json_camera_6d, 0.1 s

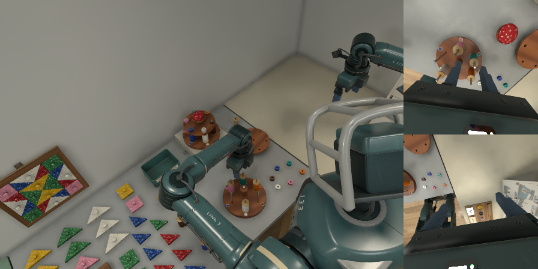R 502 -130 1054, 12 63 77, 77 -55 33, 110. L 144 135 1124, 11 63 77, 58 -67 46, 43. Base. Camera 1089, -12 -63 -77
{"right": {"position": [0.502, -0.130, 1.054], "rotation": [-0.632, -0.548, 0.549, 0.766, -0.549, 0.334], "gripper": 0.110}, "left": {"position": [0.144, 0.135, 1.124], "rotation": [-0.811, -0.395, 0.433, 0.576, -0.673, 0.465], "gripper": 0.043}, "base": [0.000, 0.000, 0.000]}

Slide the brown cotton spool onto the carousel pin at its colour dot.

{"right": {"position": [0.501, -0.130, 1.054], "rotation": [-0.632, -0.548, 0.549, 0.766, -0.549, 0.334], "gripper": 0.110}, "left": {"position": [0.098, 0.154, 1.102], "rotation": [-0.811, -0.391, 0.435, 0.575, -0.672, 0.466], "gripper": 0.043}, "base": [0.000, 0.000, 0.000]}
